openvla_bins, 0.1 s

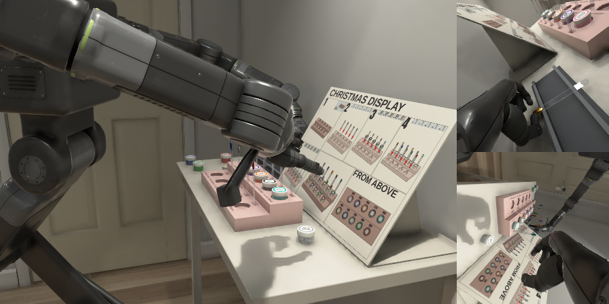R 127 21 641, 77 38 52, -47 -23 85, 25, tips 15 19 125, 15 75 126, 6 43 74, -10 40 66, -21 39 59. L 214 31 1202, 3 98 19, -28 -18 94, 9, tips 18 -30 106, 18 -64 107, 7 -44 74, -10 -40 66, -22 -39 60. Base. Camera 367, 0 -96 -26

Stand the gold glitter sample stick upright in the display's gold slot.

128 128 128 128 128 128 68 128 128 128 128 128 128 128 128 128 128 128 128 128 128 128 128 132 129 129 129 128 22 128 128 128 128 128 128 128 128 128 128 128 128 128 128 128 128 128 128
